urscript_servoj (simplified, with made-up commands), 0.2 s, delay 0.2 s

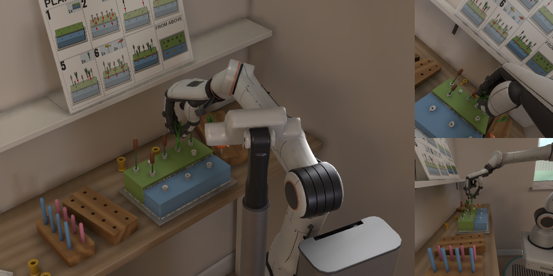R joints 5 -23 113 15 55 -57, 532 64 200, 21 8 -98, 89 41 22, 8, tips 22 50 176, 34 78 178, 9 80 178, -14 60 80, -31 60 72. Torso joints 301. Base. Camera -924 669 1292, 74 -35 -58, -43 -90 0
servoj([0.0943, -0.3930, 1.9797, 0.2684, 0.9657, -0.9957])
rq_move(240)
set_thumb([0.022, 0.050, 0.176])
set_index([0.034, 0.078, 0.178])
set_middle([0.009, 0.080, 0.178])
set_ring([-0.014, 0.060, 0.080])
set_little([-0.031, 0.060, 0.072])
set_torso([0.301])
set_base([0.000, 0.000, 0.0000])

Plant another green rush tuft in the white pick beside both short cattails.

servoj([-0.1297, -0.3124, 1.9194, 0.0553, 0.8707, -0.6388])
rq_move(255)
set_thumb([0.022, 0.058, 0.174])
set_index([0.033, 0.074, 0.177])
set_middle([0.008, 0.076, 0.176])
set_ring([-0.014, 0.060, 0.079])
set_base([0.000, 0.000, 0.0002])
